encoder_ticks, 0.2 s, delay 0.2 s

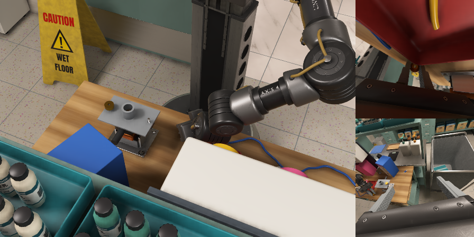R joints 20 106 12 138 -50 6 -52, 442 -373 428, 74 34 -58, 42 -91 -1, 110. L joints 81 40 -114 99 -46 26 24, 412 179 20, -38 -52 -77, 81 -58 0, 23. Torso joints 799. Camera 1029 536 972, -51 -33 -79, -54 84 -1
2273,3251,2186,3622,1477,2117,1462,110,2975,2500,751,3172,1522,2347,2325,23,799

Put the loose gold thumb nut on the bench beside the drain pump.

2272,3251,2186,3622,1477,2117,1462,110,2975,2500,752,3172,1521,2348,2327,42,799
